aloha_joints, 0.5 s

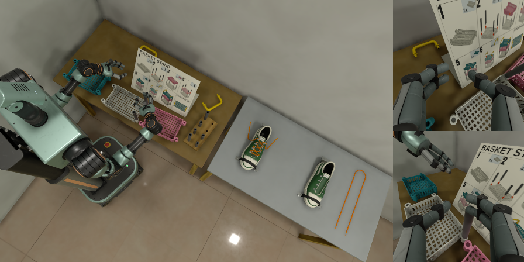R joints -2 -3 104 64 -75 15, 482 -18 194, 35 88 -32, 94 -34 7, 26, tips 0 -22 145, 12 21 147, -12 21 146. L joints -9 1 125 17 -68 72, 516 182 193, 73 -26 -64, -34 -94 0, 34, tips 0 26 145, 12 -25 146, -12 -25 147. Torso joints 722. Base. Camera 182 -588 1607, 26 13 -96, 70 -70 9
[-0.148, 0.024, 2.174, 0.294, -1.190, 1.252, 0.27, 0.000, 0.026, 0.145, 0.012, -0.025, 0.146, -0.012, -0.025, 0.147, -0.034, -0.047, 1.819, 1.113, -1.308, 0.263, 0.21, 0.000, -0.022, 0.145, 0.012, 0.021, 0.147, -0.012, 0.021, 0.146, 0.722, 0.000, 0.000, 0.000]

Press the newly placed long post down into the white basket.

[-0.148, 0.023, 2.180, 0.293, -1.196, 1.254, 0.26, 0.000, 0.026, 0.145, 0.012, -0.025, 0.146, -0.012, -0.025, 0.147, -0.020, -0.036, 1.874, 1.080, -1.347, 0.382, 0.28, 0.000, -0.026, 0.146, 0.012, 0.025, 0.147, -0.012, 0.026, 0.149, 0.721, 0.000, 0.000, 0.000]
